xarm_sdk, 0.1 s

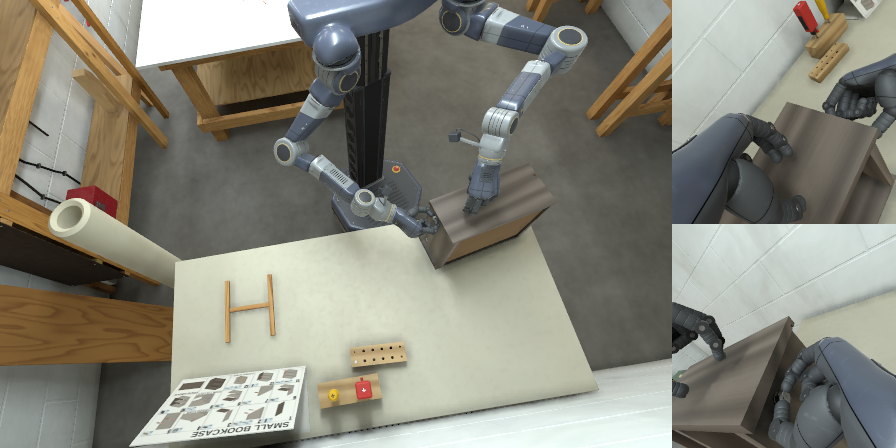R 513 -122 1017, 17 95 -26, 98 -18 0, 3, tips 17 34 106, 19 58 108, 7 45 63, -10 43 56, -22 41 51. L 534 -38 1092, 0 0 -100, -76 65 0, 44, tips 15 -17 124, 24 -76 125, 7 -77 125, -10 -40 66, -22 -39 60. Base. Camera 792 -545 2031, -38 13 -91, 48 87 -8
right.set_servo_cartesian([513.5, -121.6, 1017.0, -179.3, -74.7, 79.0])
right.set_gripper_position(23)
right.move_thumb(17.1, 33.7, 106.1)
right.move_index(18.9, 57.7, 108.3)
right.move_middle(6.6, 44.9, 62.8)
right.move_ring(-9.8, 42.8, 56.2)
right.move_little(-21.6, 41.4, 51.2)
left.set_servo_cartesian([533.7, -38.0, 1091.8, -179.9, -0.1, -130.6])
left.set_gripper_position(392)
left.move_thumb(15.0, -17.3, 124.2)
left.move_index(23.6, -76.2, 125.4)
left.move_middle(6.5, -76.9, 125.2)
left.move_ring(-9.8, -39.9, 66.2)
left.move_little(-21.5, -38.7, 59.8)
base.move(0.0, 0.0, 0.0)

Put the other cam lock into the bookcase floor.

right.set_servo_cartesian([512.5, -120.9, 1017.2, -179.3, -74.6, 79.0])
right.set_gripper_position(0)
right.move_thumb(17.2, 38.8, 103.9)
right.move_index(19.8, 49.5, 103.8)
right.move_ring(-10.0, 42.7, 56.0)
right.move_little(-21.2, 41.4, 51.2)
left.set_servo_cartesian([533.5, -38.2, 1091.9, -179.9, -0.1, -130.6])
left.set_gripper_position(391)
left.move_thumb(15.4, -17.8, 123.9)
left.move_index(23.6, -76.1, 125.4)
left.move_middle(6.5, -77.3, 125.0)
left.move_little(-21.3, -38.7, 59.8)
base.move(0.2, -0.1, 0.0)
